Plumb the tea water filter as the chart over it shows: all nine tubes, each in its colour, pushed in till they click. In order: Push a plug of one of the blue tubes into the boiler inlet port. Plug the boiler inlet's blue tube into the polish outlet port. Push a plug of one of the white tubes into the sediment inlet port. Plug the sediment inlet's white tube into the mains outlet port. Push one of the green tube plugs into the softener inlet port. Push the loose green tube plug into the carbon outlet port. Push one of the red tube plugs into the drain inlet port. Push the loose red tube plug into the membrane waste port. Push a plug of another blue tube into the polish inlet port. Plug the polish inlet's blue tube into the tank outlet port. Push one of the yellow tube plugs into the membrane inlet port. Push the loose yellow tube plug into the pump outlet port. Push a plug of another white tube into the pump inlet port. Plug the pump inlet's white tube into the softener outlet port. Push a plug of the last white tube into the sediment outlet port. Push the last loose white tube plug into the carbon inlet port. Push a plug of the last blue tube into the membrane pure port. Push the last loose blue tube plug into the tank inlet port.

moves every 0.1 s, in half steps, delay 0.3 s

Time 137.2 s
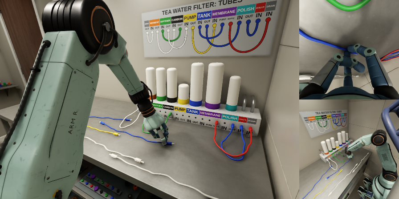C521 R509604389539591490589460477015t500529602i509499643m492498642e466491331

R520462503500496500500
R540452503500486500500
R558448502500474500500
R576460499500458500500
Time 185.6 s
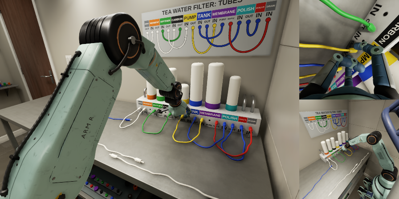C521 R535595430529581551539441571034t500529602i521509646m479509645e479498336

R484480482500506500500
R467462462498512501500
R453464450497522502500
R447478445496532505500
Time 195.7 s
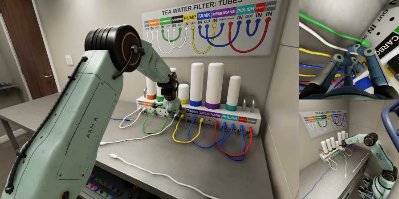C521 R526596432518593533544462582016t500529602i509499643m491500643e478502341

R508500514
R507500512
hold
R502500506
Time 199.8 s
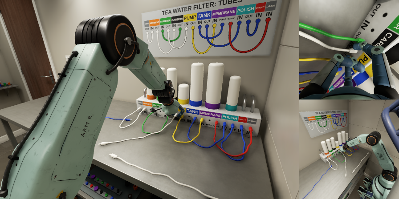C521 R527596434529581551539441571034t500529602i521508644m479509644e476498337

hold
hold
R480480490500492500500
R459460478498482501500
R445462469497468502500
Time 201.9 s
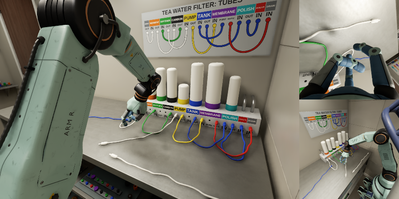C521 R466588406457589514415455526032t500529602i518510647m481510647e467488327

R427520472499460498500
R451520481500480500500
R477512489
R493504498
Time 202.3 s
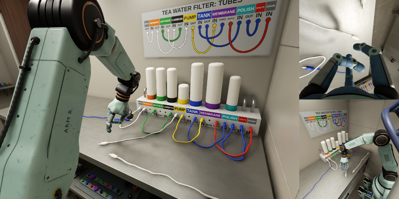C521 R447589398460591491411459479032t500529602i518510647m481511647e461489329

hold
hold
hold
R515518494499502498500
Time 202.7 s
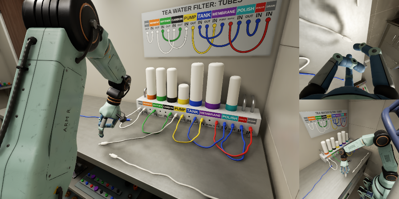C521 R440592396461591488413459471032t500529602i518510647m481510647e459488330

R526536488499504498500
R524544489
R516542495500502500500
R506532498500502500500
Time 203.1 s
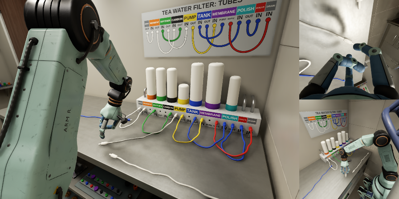C521 R442595395461591487413459472032t500529602i518510647m481510647e460489330

R502522499
R502512499
R500506500
R500502500
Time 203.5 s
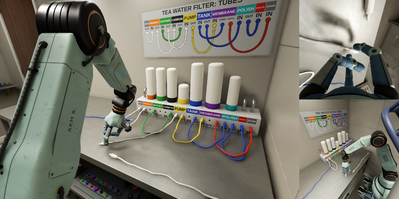C521 R445602394461591488413459474032t500529602i518510647m481510647e461491333

hold
hold
Ri485492496m515492496
Ri482490492m518490493
Ri482490491m518490492
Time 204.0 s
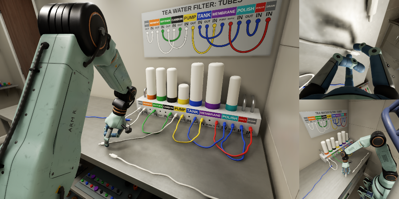C521 R445604394461591488412459474032t500529602i518510647m481510647e462491334

Ri482490487m518490488
Ri479492486m521493486
Ri481495487m519495487
Ri482498489m518498489
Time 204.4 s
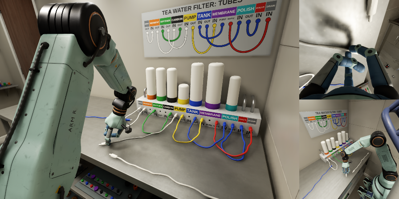C521 R445604394461591488412459474016t500529602i509502644m491501644e462491334

hold
Ri482499490m517499490
hold
hold
R500498500
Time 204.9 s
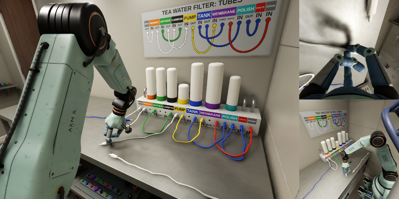C521 R445604394461591488412459474015t500529602i509499643m492498642e462491334

R501490502
R506476505500502500500
R514462512500506500500
R528452521500518500500
R540450528500532500500
R548460532500548500500
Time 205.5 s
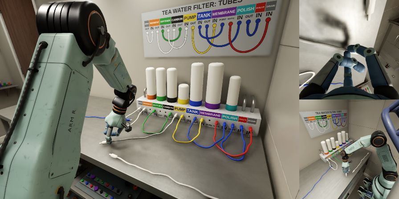C521 R446601394461591488412459474015t500529602i509499643m492498642e462491333

R548474532500556500500
R547488530500558500500
R544496530500560500500
R543500528500562500500
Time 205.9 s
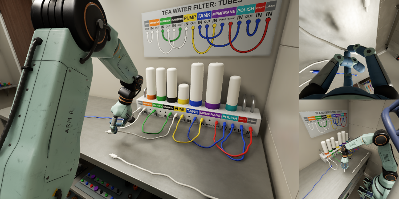C521 R453591400459591498409459496015t500529602i509499643m492498642e463489329

R540500528502560499500
R540500528502560499500
R537500527499560498500
R539500529499560498500
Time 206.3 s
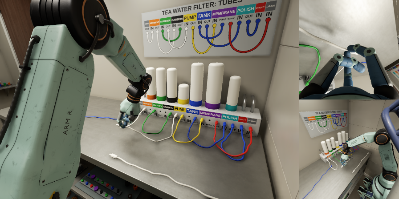C521 R463590407462591515416459536015t500529602i509499643m492498642e465488326

R539500529502560499500
R539500529502560499500
R538498532502560499500
R537498533502560499500
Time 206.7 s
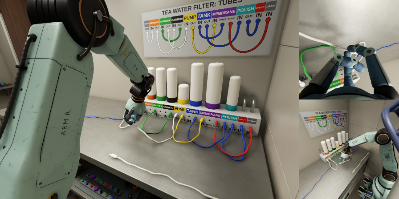C521 R472590414473592530440460570015t500529602i509499643m492498642e465487325

R535500534500562500500
R536500536500562500500
R538502539500560500500
R543504545502560499500
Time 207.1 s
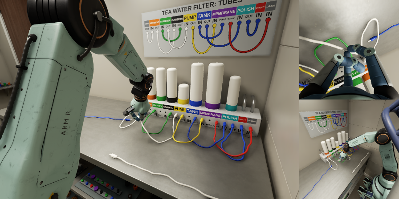C521 R481590421489591539477459588015t500529602i508499643m492498642e465487326

R546508553502560499500
R544512557500548500500
R542514556500534500500
R532514546502518499500
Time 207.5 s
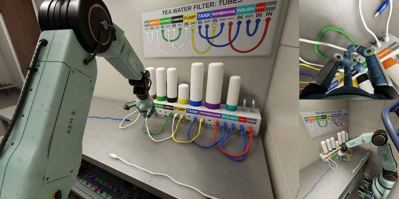C521 R490590430508592540518460590015t500529602i508499643m492498642e465491331

R521510532502506499500
R509506516
R504502505
hold
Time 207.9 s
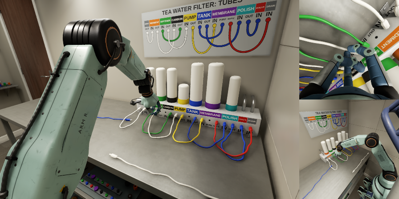C521 R499593441518592536541460582015t500529602i508499643m492498642e468499342

R500500500
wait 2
R504504505496508501500
R509506508494514502500
R509508508
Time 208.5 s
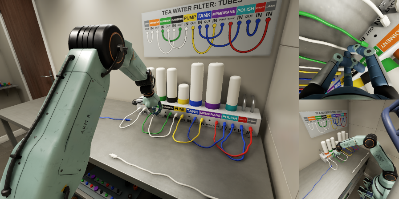C521 R500594443518591536541459582015t500529602i508499643m492498642e468500344

R508504507498502501500
R507504502
R507504502
hold
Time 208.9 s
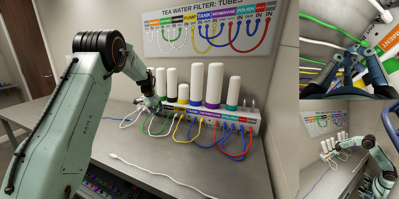C521 R502595445519593533546462580015t500529602i508499643m492498642e469503347

R504502502
R504500505
R503498508
R504496512
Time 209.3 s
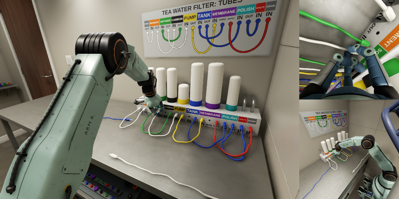C521 R503596445519593532546463580015t500529602i508499643m492498642e470504348

R506498515
R509498516
R509498516
R508498514i483504492m517504492
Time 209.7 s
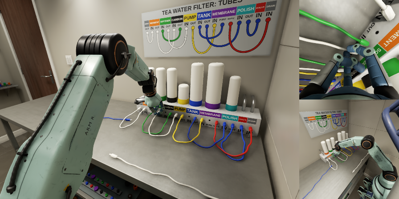C521 R503595446519593532546463580015t500529602i508496642m492496642e470505348

hold
Ri484505493m517505493
hold
R504500509503500498500
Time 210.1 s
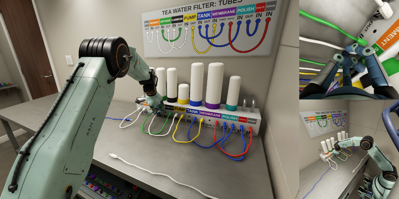C521 R504595448519593532546463581018t500529602i508493641m492493640e470507350

R507500512509500496500
R510500517516500491500
R514500519519500489500
R515500524521498487500
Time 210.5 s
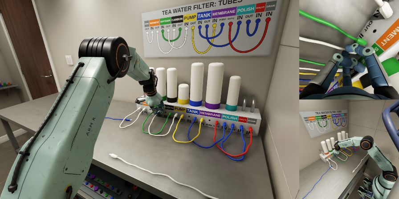C521 R504595448520592533546462580019t500529602i508493640m492492640e470506350

R515498527522498489500
R513496528522500489500
R514496529516500491500
R514500529511498494500
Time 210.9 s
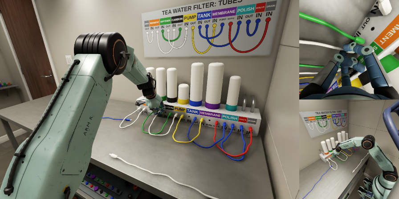C521 R506596450526586543543449575025t500529602i509486637m492486637e470504348

R516502528
R516500528
hold
hold
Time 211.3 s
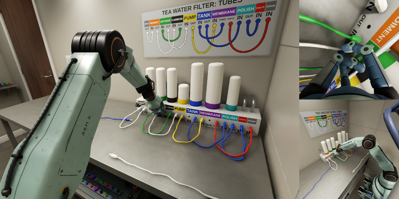C521 R507595452529581550540442571030t500529602i509483635m492482635e469503347

R508502514
R502502506
R498502497502500499500
R494502492
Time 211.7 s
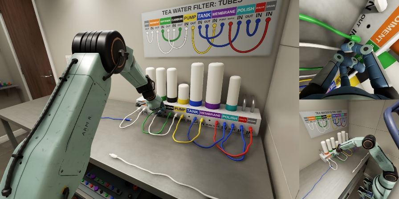C521 R507595452529581550540442571031t500529602i509482635m492481634e469503347

R493502490
R494500492
R495498494i483505493m517505493
R498498497500500500500i482502491m518502491
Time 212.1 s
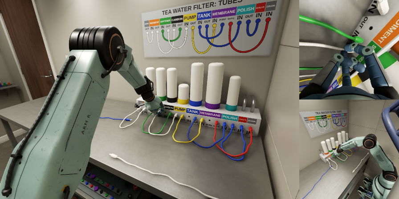C521 R505595449530581550540441571020t500529602i509491640m492491640e468501345

Ri481501490m518500490
Ri481500489m519499489
Rm519499488
Ri480499488
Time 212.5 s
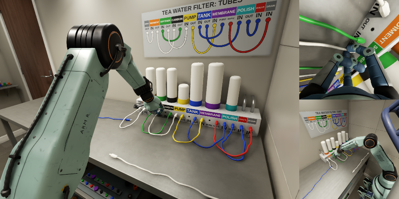C521 R504595448530581550540441571016t500529602i509496642m493496642e468500344

Ri502503500m497503501
Ri510506500m490506500
Ri510506499m490506499
Ri510506499m491506499
Ri508508504m491509504
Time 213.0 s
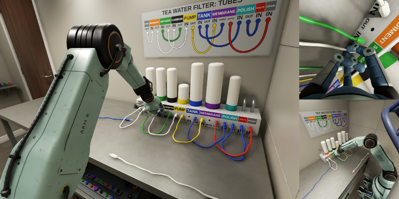C521 R504595448530581550540441571017t500529602i510497642m491496642e468500344

Ri503507505m496508505
Ri499506505m500506505
hold
Rm502501501
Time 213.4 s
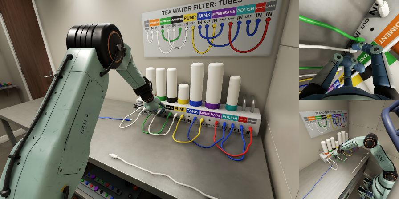C521 R504595448530581551540441570032t500529602i521506643m480505643e468500344

hold
Rm501501500
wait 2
R486480478498492501500
R472462456498484501500i499501500
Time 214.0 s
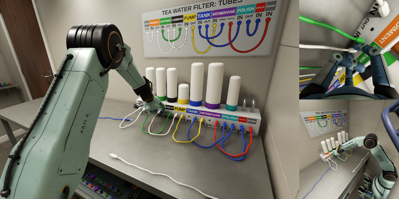C521 R504595448530581551540441570032t500529602i519510647m481510646e468500344

R465464439497470502500
R462480431494458502500
R463490430494454502500
R463494430494450502500
